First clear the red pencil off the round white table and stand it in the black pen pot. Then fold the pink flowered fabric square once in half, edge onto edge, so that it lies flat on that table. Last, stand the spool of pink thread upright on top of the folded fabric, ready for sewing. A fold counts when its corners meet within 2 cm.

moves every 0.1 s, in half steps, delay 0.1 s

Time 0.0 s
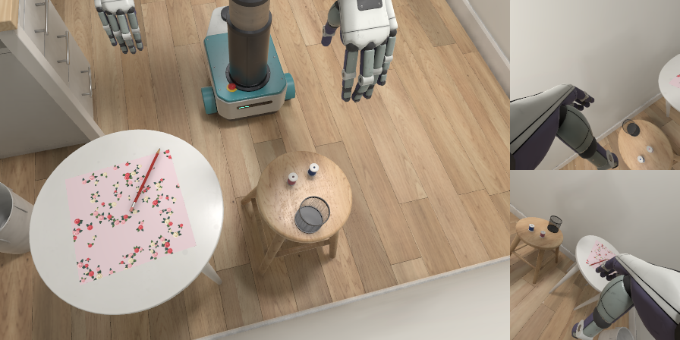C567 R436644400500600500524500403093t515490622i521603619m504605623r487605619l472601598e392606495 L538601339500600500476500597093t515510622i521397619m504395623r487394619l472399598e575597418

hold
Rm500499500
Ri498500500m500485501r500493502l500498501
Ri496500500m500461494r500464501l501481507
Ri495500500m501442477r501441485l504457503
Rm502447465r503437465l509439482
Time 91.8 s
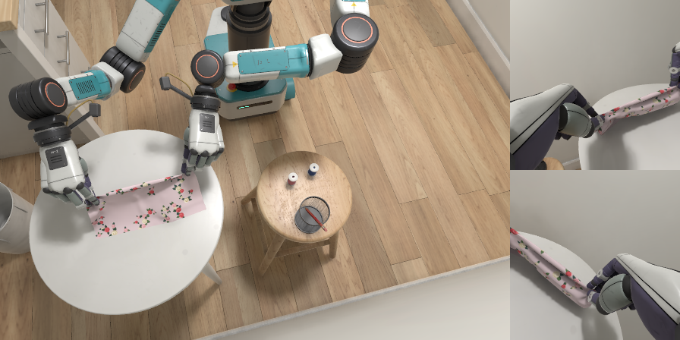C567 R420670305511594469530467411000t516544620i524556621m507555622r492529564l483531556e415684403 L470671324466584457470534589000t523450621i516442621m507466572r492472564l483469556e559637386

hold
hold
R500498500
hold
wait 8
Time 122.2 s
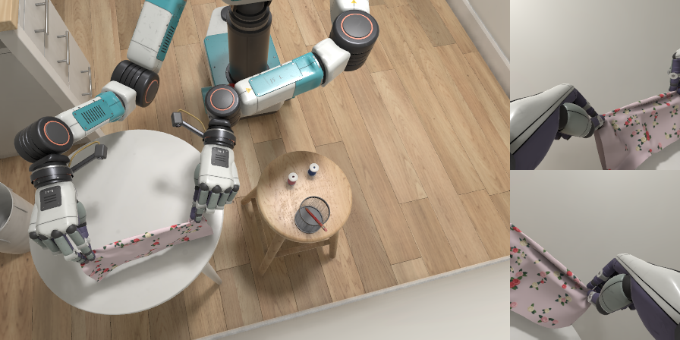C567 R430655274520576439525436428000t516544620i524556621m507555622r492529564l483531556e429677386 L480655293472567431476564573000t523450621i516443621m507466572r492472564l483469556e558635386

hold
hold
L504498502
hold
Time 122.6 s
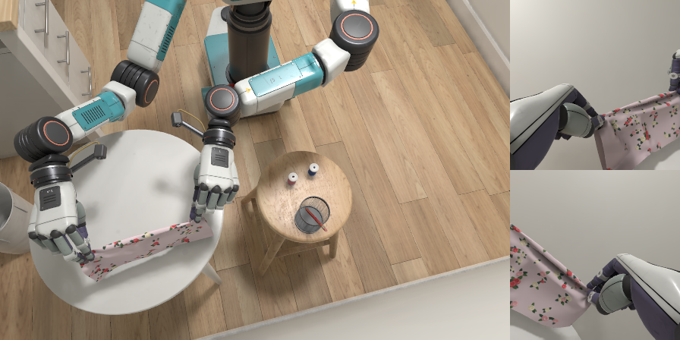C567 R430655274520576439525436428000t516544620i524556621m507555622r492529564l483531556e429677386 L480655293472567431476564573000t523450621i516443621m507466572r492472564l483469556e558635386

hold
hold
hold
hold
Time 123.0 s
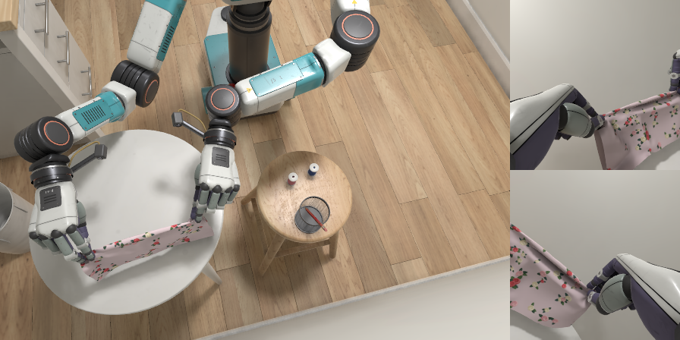C567 R430655274520576439525436428000t516544620i524556621m507555622r492529564l483531556e429677386 L480655293472567431476564573000t523450621i516443621m507466572r492472564l483469556e559635386

hold
hold
L499498502
R500498500
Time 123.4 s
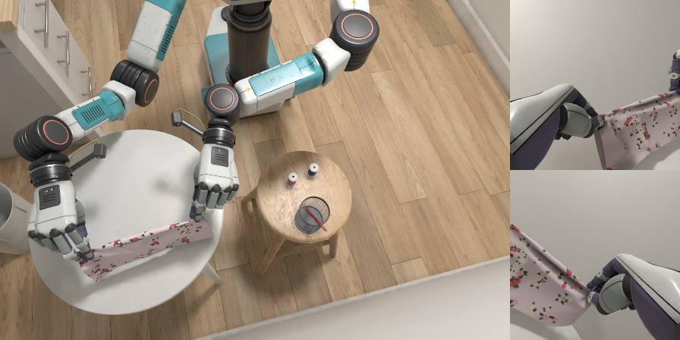C567 R429655274520576439524436428000t516544620i524556621m507555622r492529564l483531556e429677386 L479654293472567431476564573000t523450621i516443621m507466572r492472564l483469556e558635386

R503498499
hold
L502498501
hold
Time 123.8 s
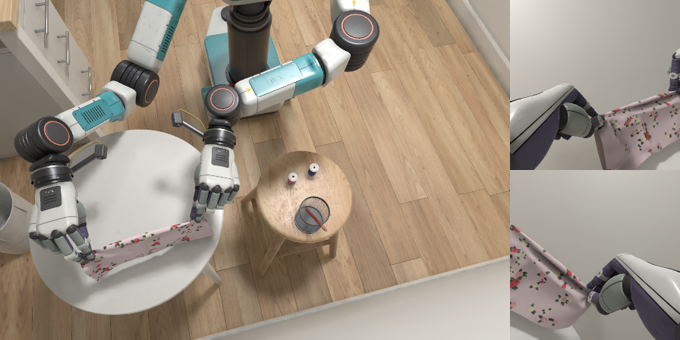C567 R430655274521576439525436428000t516544620i524556621m507555622r492529564l483531556e429677386 L480655293472567431476564573000t523450621i516443621m507466572r492472564l483469556e558635386

hold
R497498503 L497498501
hold
R499498502
hold
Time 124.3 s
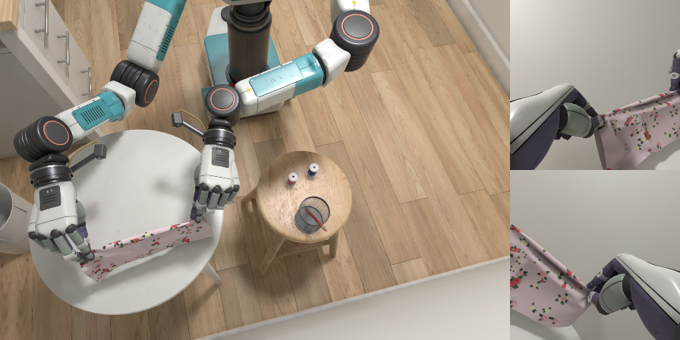C567 R430655274520576439525436428000t516544620i524556621m507555622r492529564l483531556e429677386 L480654293472567431476564573000t523450621i516443621m507466572r492472564l483469556e558635386

hold
hold
hold
hold
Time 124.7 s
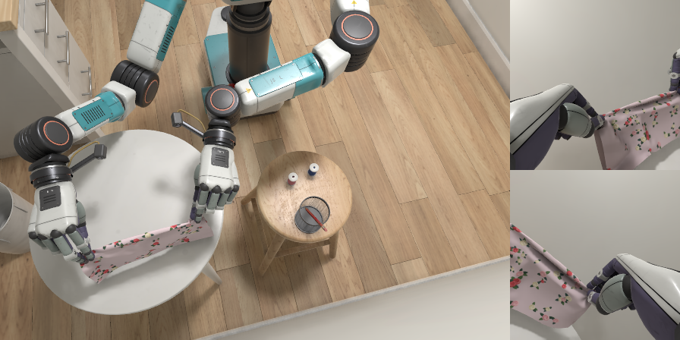C567 R430655274520577439525436428000t516544620i524556621m507555622r492529564l483531556e429677386 L480655293472567431476564573000t523450621i516443621m507466572r492472564l483469556e558635386

hold
R500500500 L500500500
R497498501 L499498502
L499498502
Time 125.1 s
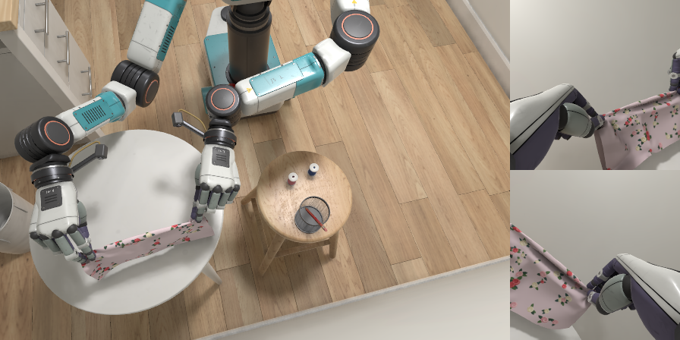C567 R430655274521576439525436428000t516544620i524556621m507555622r492529564l483531556e429677386 L480655293472567431476564573000t523450621i516443621m507466572r492472564l483469556e559635386

hold
R506498496500498500500 L503498503
R515498491502496501500 L510498507501498503500
R534498482504490502500 L521498512502494505500
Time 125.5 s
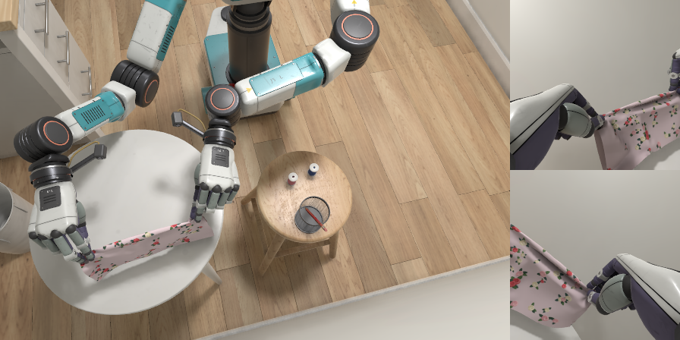C567 R430655274521577439525436428000t516544620i524556621m507555622r492529564l483531556e429677386 L480654293472567431476564573000t523450621i516443621m507466572r492472564l483469556e559635386

R549498474505484502500 L529500518503492508500
R565498468505478504500 L536500523504490511500e536502503
R576498466505476504500 L541498527506490511500e540500503
R585498468505476504500 L542498530505490513500e540504503
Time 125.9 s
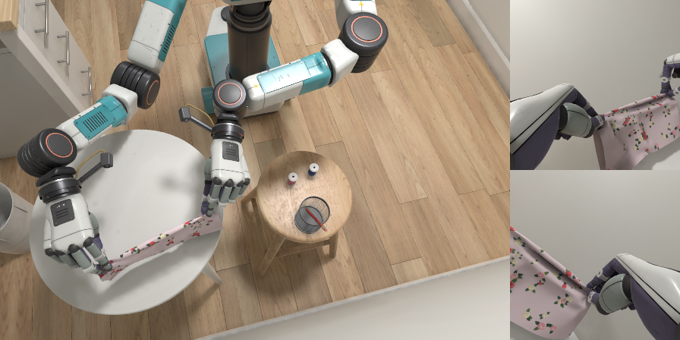C567 R440655268526579444534439429000t516544620i524556621m507555622r492529564l483531556e432671380 L486655297472567431468561573000t523449620i516443621m507466572r492472564l483469556e565636386

R593496469507476503500 L544498529505488513500
R593498474507476503500 L542498528506488511500
R592496480505476504500 L539500526504488511500
R581502486505480504500 L534506522505490509500
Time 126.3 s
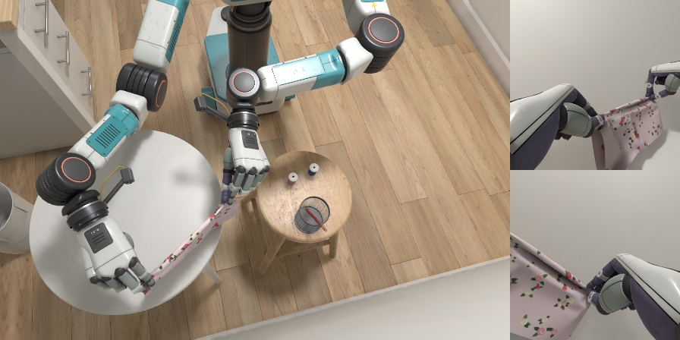C567 R460655262533582454549443434000t516544620i524555621m507555622r492529564l483531556e441661371 L495654303471567432456554572000t524449620i516443621m507466572r492472564l483469556e574638387

R568506491504484502500 L527508519503492508500
R553514495504488502500 L520514513502494505500e517506506
R539522496502492501500 L516522509503496503500
R523530497500496500500 L511530505
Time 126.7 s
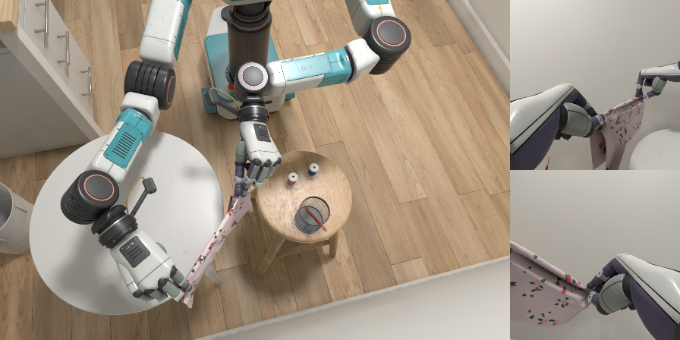C567 R475657260537585461558447439000t516544620i524555621m507555622r492529564l483531556e448654367 L501657307471567431449550570000t524449620i516443621m507466571r492472564l483469556e578641389

R509540500500498500500 L505542502
R499548502 L500548500500500500500
R497552501 L499552502e496524505
R497554501 L497554503e494524504
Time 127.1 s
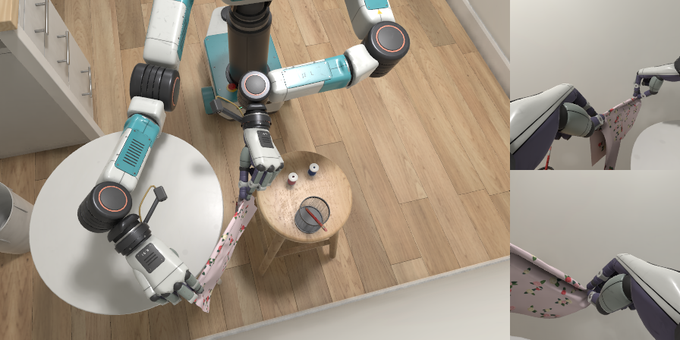C567 R478665259537585462560447440000t516544620i524555621m507555622r492529564l483531556e450656368 L503665307471567432448549570000t524449620i516443621m507466571r492472564l483469556e579646390

R494556504 L492554503e491528505
R489552504 L489552504e487528505
R486544507 L488544508e487524505
R479532513 L482534512e481520503
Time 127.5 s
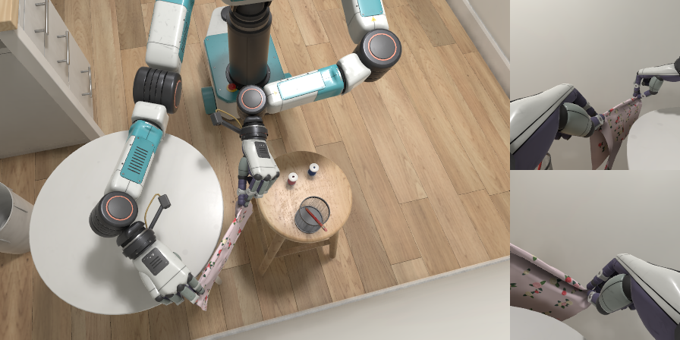C567 R477678259538585462560447440000t516544620i524555621m507555622r492529564l483531556e450661369 L501677308471567432448549570000t524449620i516443621m507466571r492472564l483469556e577651391

R470524517 L471526516e476518500
R461516518 L461516518e470514498
R455508522 L455508522e464510497
R450500524 L450500524e461516500
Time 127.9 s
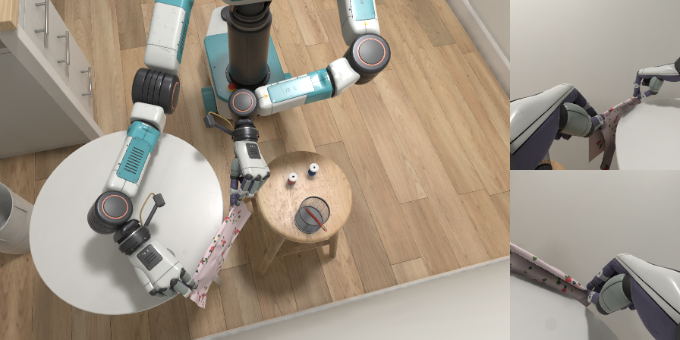C567 R472684263537585462560447440000t516544620i524555621m507555622r492529564l483531556e447666372 L496684311471567432448549570000t524449620i516443621m507466571r492472564l483469556e573655391

R449498525 L449498525e460528506
R451500526 L452500524e460528506
R452498524 L451498526e459514504
R452498524 L452498524e460506502
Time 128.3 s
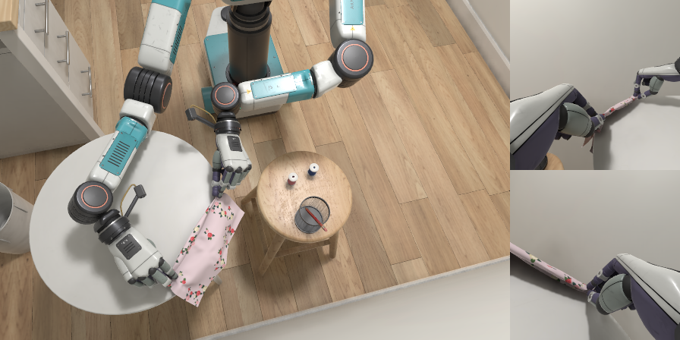C567 R461684268537585462560447440000t516544620i524555621m507555622r492529564l483531556e440670376 L485684316471567432448548570000t524449620i516443621m507466571r492472564l483469556e564660392

R456498524 L454498523e460504502
R455500522 L456500524e462514507
R457498522 L457500522e461524513
R454498523 L460498521e464522512
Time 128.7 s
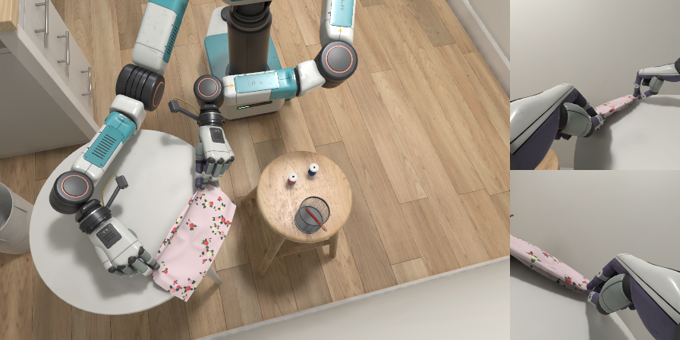C567 R451684273537585462560447440000t516544620i524555621m507555622r492529564l483531556e434672380 L475684321471567432448549570000t524449620i516443621m507466571r492472564l483469556e555662392

R451498526500502500500 L460498521e468510508
R448498527500504500500 L466498518500504500500
R446498528500504500500 L469500515
R444500532500504500500 L471500516499504502500
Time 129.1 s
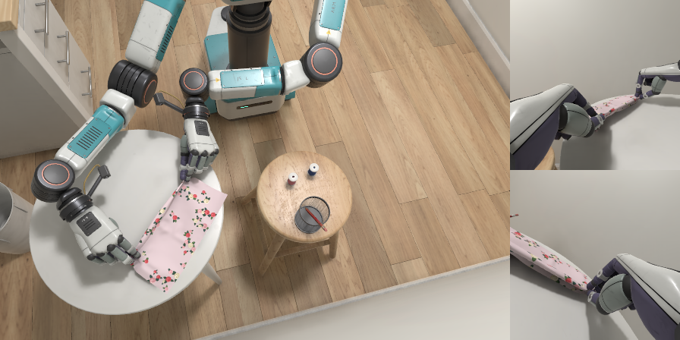C567 R439684279537585461559447439000t516544620i524555621m507555622r492529564l483531556e428674384 L466684325470567432449549571000t524449620i516443621m507466571r492472564l483469556e547665394

R443502534499506497500 L471500516500506500500
R442502536499506497500 L474500515500506500500
R442500536500506500500 L475500513500506500500
R448502534500506500500 L478502510500506500500
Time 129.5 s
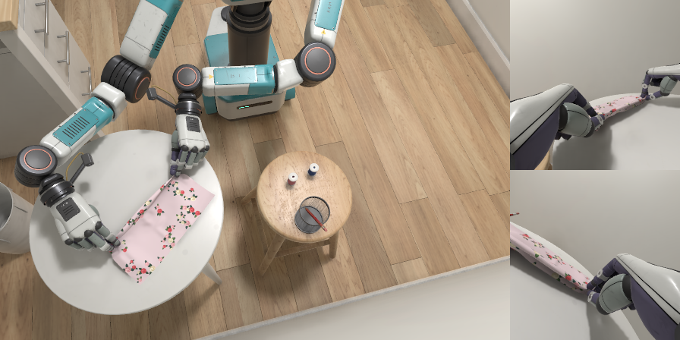C567 R427684285536584459556446437000t516544620i524555621m507555622r492529564l483531556e422677390 L460684328468567433451548573000t524449620i516443621m507466571r492472564l483469556e543665395

R456502531500506500500 L479504508500506500500
R468502523500504500500 L484502506e489512510
R481500513 L491500505e492518512
R490500507 L497500503e497512507
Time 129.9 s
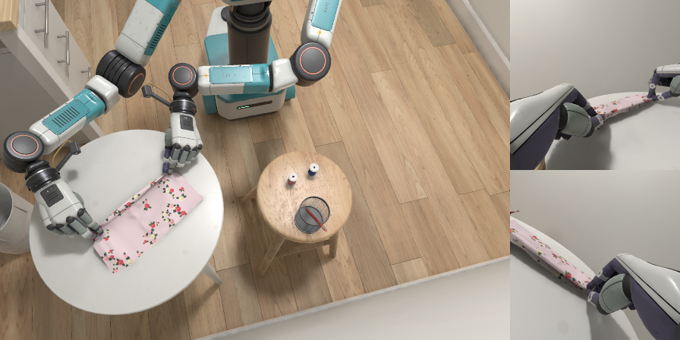C567 R417685292534584458553446435000t516544620i524555621m507555622r492529564l483531556e417679396 L455685330465567435454548574000t524449620i516443621m507466571r492472564l483469556e541667397

hold
L500498500
R499500502
hold
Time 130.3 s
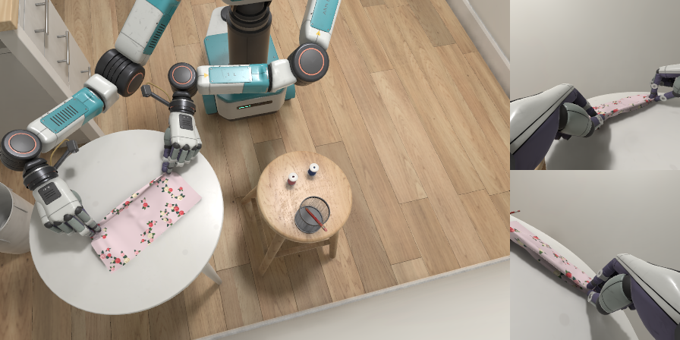C567 R416685292534584458553446435000t516544620i524555621m507555622r492529564l483531556e417679396 L455685330465567435454548574000t524449620i516443621m507466571r492472564l483469556e540668398

L499498502
R500498500
hold
L500500500
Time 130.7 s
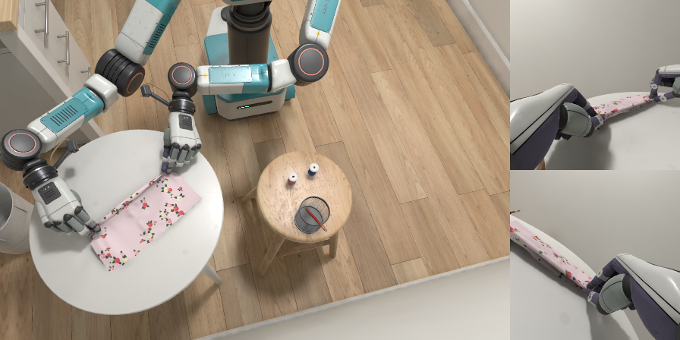C567 R416685292534584458553446435000t516544620i524555621m507555622r492529564l483531556e417679397 L455685330465567435454548574000t524449620i516443621m507466571r492472564l483469556e540668398

R503498499 L503500499
hold
L500498500
hold
hold
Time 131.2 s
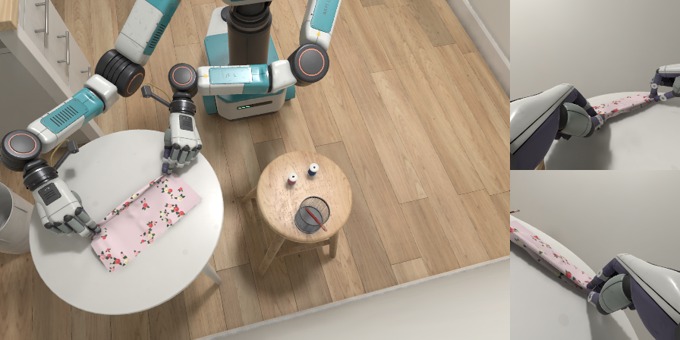C567 R416685292534584458553446435000t516544620i524555621m507555622r492529564l483531556e417679396 L455686330465567435454548574000t524449620i516443621m507466571r492472564l483469556e540668398

hold
R502500501
L504498500
R503498499 L502498501
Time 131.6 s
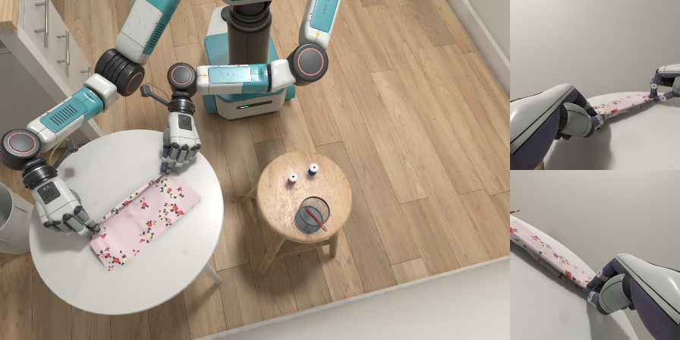C567 R416685293534584458553446435000t516544620i524555621m507555622r492529564l483531556e417679397 L454685330465567435454548574000t524449620i516443621m507466571r492472564l483469556e540668398

hold
hold
hold
R497498503
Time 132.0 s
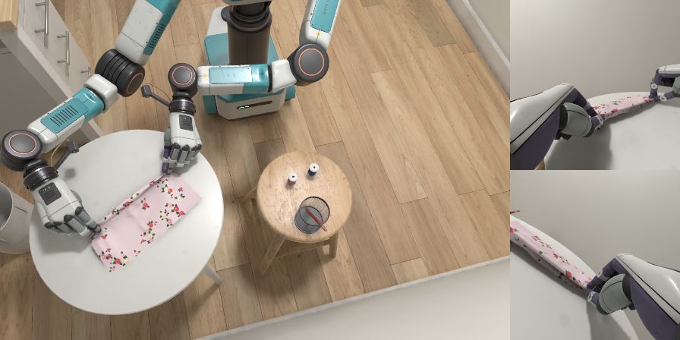C567 R416685292534584458553446435000t516544620i524555621m507555622r492529564l483531556e417679396 L455685330465567435454548574000t524449620i516443621m507466571r492472564l483469556e540668398

hold
hold
hold
hold
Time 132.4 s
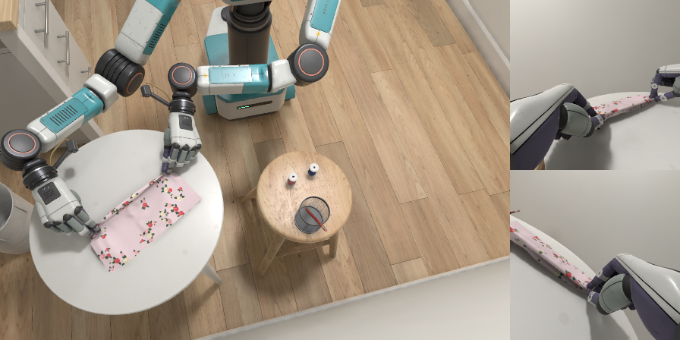C567 R416685292534584458553446435000t516544620i524555621m507555622r492529564l483531556e417679396 L455685330465567435454548574000t524449620i516443621m507466571r492472564l483469556e540668398

hold
L499498502
hold
R499500502
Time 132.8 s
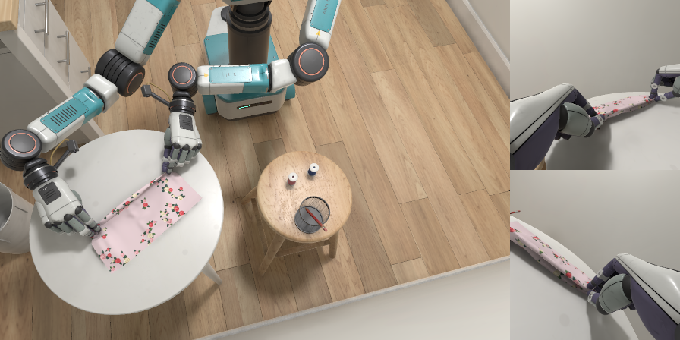C567 R416685292534584458553446435000t516544620i524555621m507555622r492529564l483531556e417679396 L455685330465567435454548574000t524449620i516443621m507466571r492472564l483469556e540668398

hold
hold
R500498500
hold
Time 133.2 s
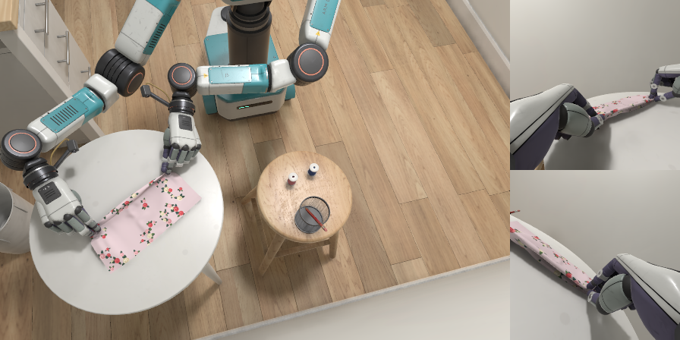C567 R416685293534584458553446435000t516544620i524555621m507555622r492529564l483531556e417680397 L454685330465567435454548574000t524449620i516443621m507466571r492472564l483469556e540668398

hold
hold
hold
hold
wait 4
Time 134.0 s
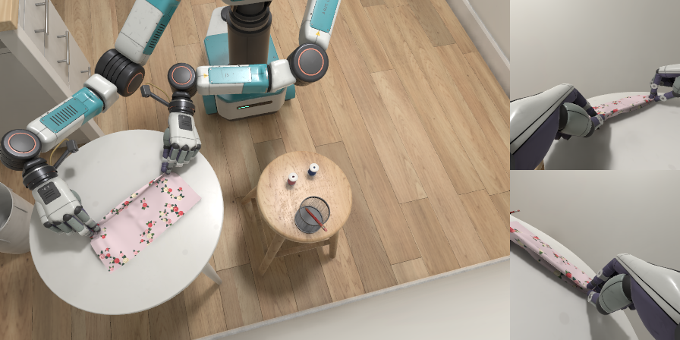C567 R416685292534584458553446435000t516544620i524555621m507555622r492529564l483531556e417679397 L454685330465567435454548574000t524449620i516443621m507466571r492472564l483469556e540668398

hold
R502498501 L501498503
hold
hold
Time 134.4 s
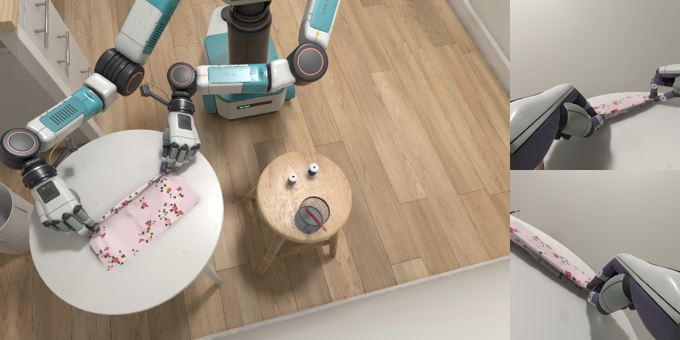C567 R416685293534584458553446435000t516544620i524555621m507555622r492529564l483531556e417679397 L454685331465567435454548574000t524449620i516443621m507466571r492472564l483469556e540668398

L503498499
hold
hold
hold
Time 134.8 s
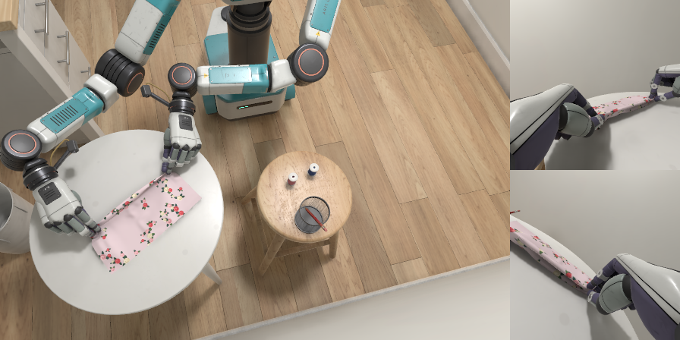C567 R416685292534584458553446435000t516544620i524555621m507555622r492529564l483531556e417679396 L455685330465567435454548574000t524449620i516443621m507466571r492472564l483469556e540669398

hold
hold
hold
hold
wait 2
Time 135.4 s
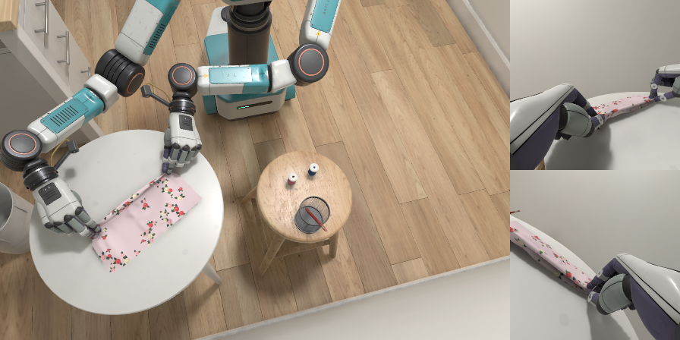C567 R416685292534584458553446435000t516544620i524555621m507555622r492529564l483531556e417679396 L455685330465567435454548574000t524449620i516443621m507466571r492472564l483469556e540669398

hold
hold
hold
hold
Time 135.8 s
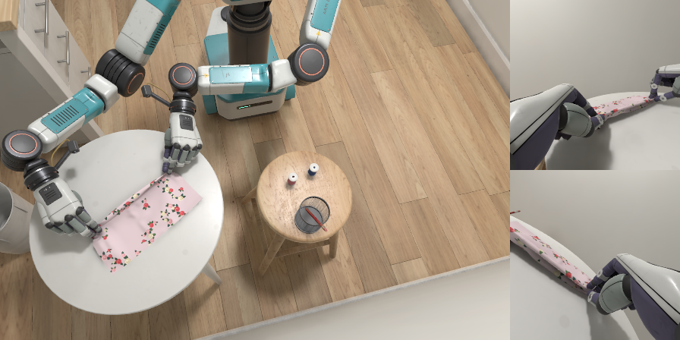C567 R417685292534584458553446435000t516544620i524555621m507555622r492529564l483531556e417679396 L455685330465567435453548574000t524449620i516443621m507466571r492472564l483469556e540669398

L497498503
hold
hold
hold
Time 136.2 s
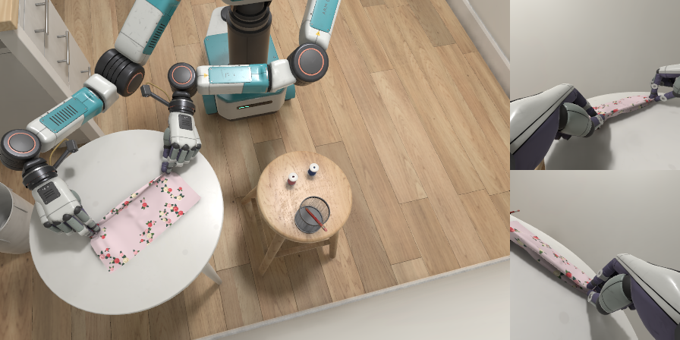C567 R416685292534584458553446435000t516544620i524555621m507555622r492529564l483531556e417679397 L455685330465567435454548574000t524449620i516443621m507466571r492472564l483469556e540669398

hold
R504498500
hold
hold
hold
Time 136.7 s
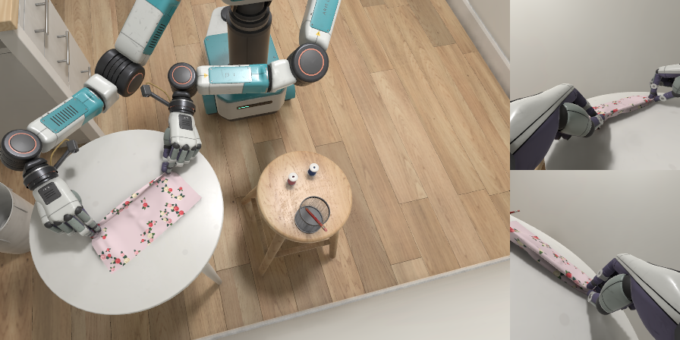C567 R416685292534584458553446435000t516544620i524555621m507555622r492529564l483531556e417680396 L455685330465567435454548574000t524449620i516443621m507466571r492472564l483469556e540669398

hold
hold
hold
R499498502 L500498500
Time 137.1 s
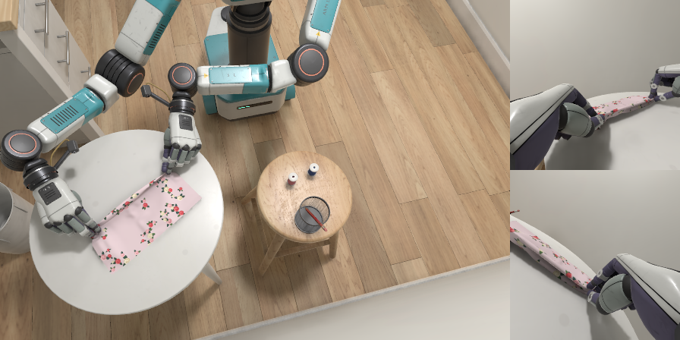C567 R416685292534584458553446435000t516544620i524555621m507555622r492529564l483531556e417679396 L455685330465567435454548574000t524449620i516443621m507466571r492472564l483469556e540669398

hold
R500500500 L500500500
R503500499 L502498501
R503498499
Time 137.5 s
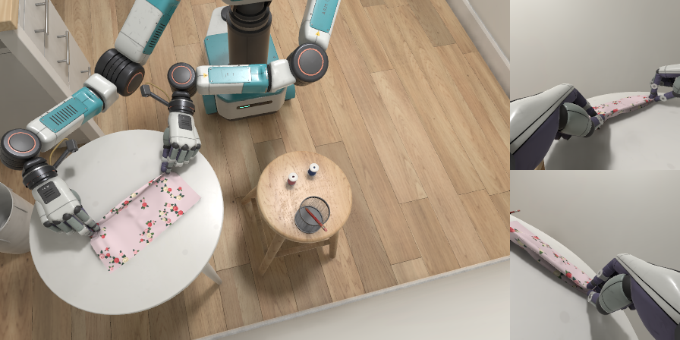C567 R416685293534584458553446435000t516544620i524555621m507555622r492529564l483531556e417679397 L454685330465567435454548574000t524449620i516443621m507466571r492472564l483469556e540669398

L503498499
hold
hold
L497500503
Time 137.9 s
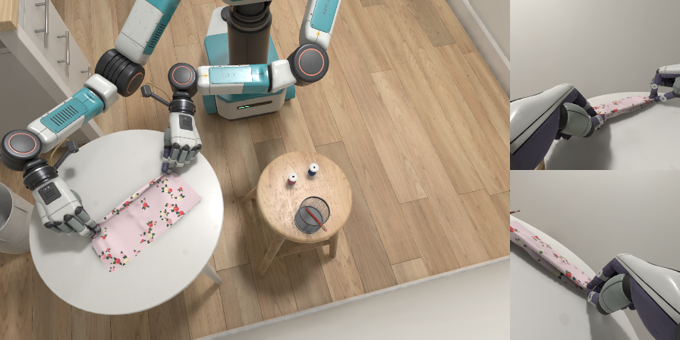C567 R416685292534584458553446435000t516544620i524555621m507555622r492529564l483531556e417679396 L455685330465567435454548574000t524449620i516443621m507466571r492472564l483469556e540669398

hold
L499498502
hold
hold
hold
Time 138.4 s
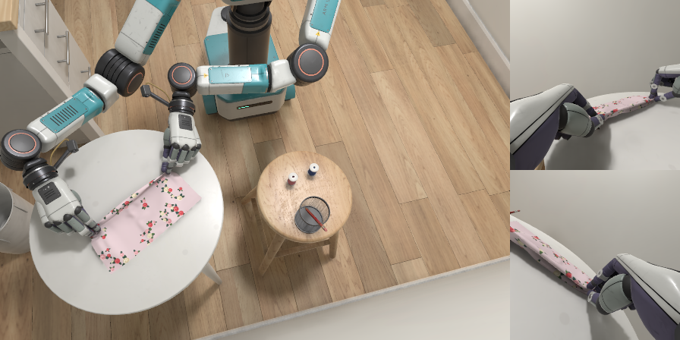C567 R416685292534584458553446435000t516544620i524555621m507555622r492529564l483531556e417679397 L455685330465567435454548574000t524449620i516443621m507466571r492472564l483469556e540669398

hold
hold
R500498500
L500500500
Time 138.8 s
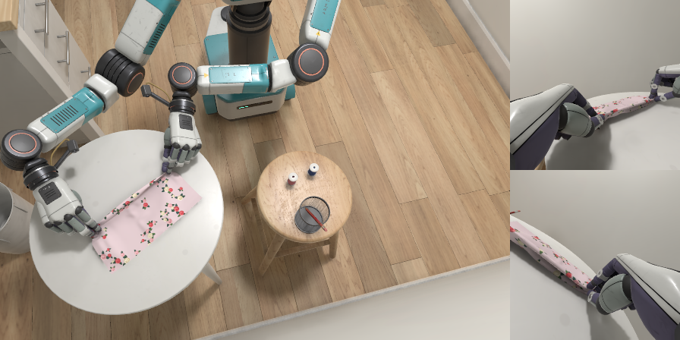C567 R416685292534584458553446435000t516544620i524555621m507555622r492529564l483531556e417679397 L455685330465567435454548574000t524449620i516443621m507466571r492472564l483469556e540669398

R497498501 L499500502
hold
hold
L500498500
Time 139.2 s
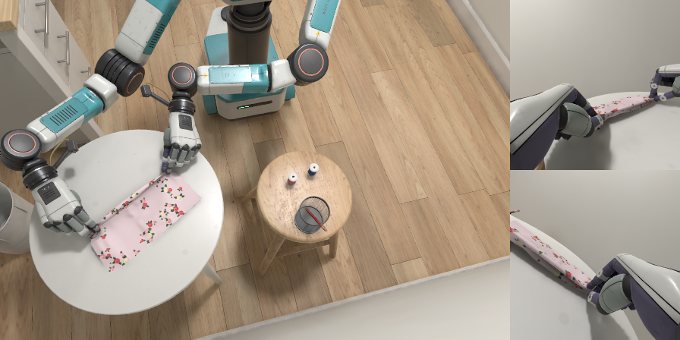C567 R416685292534584458553446435000t516544620i524555621m507555622r492529564l483531556e417679397 L455685330465567435454548574000t524449620i516443621m507466571r492472564l483469556e540669398

hold
L502498501
hold
hold
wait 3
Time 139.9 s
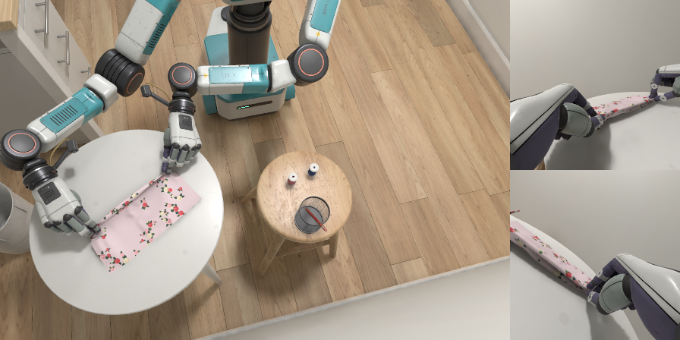C567 R416685292534584458553446435000t516544620i524555621m507555622r492529564l483531556e417679397 L455685330465567435454548574000t524449620i516443621m507466571r492472564l483469556e540669398

hold
hold
R502498501
hold
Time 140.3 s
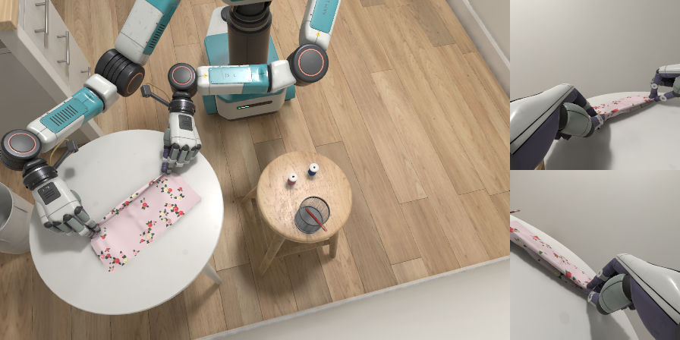C567 R416685293534584458553446435000t516544620i524555621m507555622r492529564l483531556e417679397 L454685330465567435454548574000t524449620i516443621m507466571r492472564l483469556e540669398

R503500499
hold
hold
R500498500
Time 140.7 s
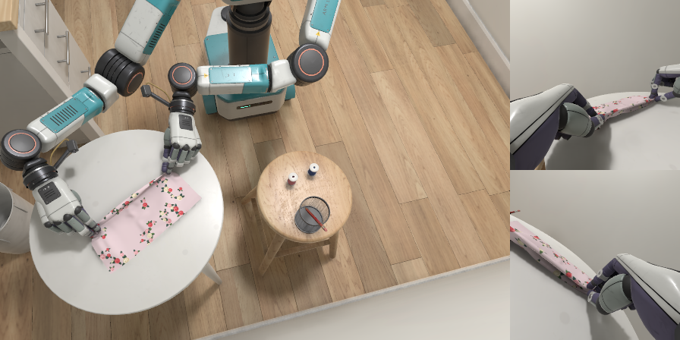C567 R416685292534584458553446435000t516544620i524555621m507555622r492529564l483531556e417679397 L455685330465567435454548574000t524449620i516443621m507466571r492472564l483469556e540669398

hold
hold
R498498504 L497498503
hold
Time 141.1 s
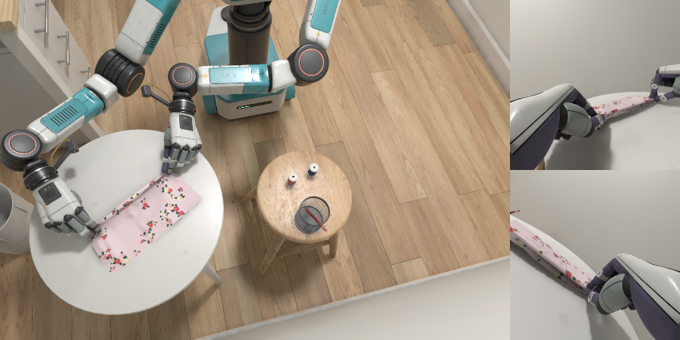C567 R416685292534584458553446435000t516544620i524555621m507555622r492529564l483531556e417679396 L455685330465567435454548574000t524449620i516443621m507466571r492472564l483469556e540669398

Rt500507497m499497499l500500502 Lt497477485i505528487m500501500r500499500l500500502
R500498500t500500499i500501500m499501500r499500503l500500505 L502498501t495492494i503516495m500500503r500499504
R500496500t499491501i500506501m500507501r499502510l500501511 Lt492511500i500501500m500499507r500499506l500501509
Rt499488502i500508502m500509501r499501509l499502512 L500496500t491518502i499493501m500498513r499498512l500499512
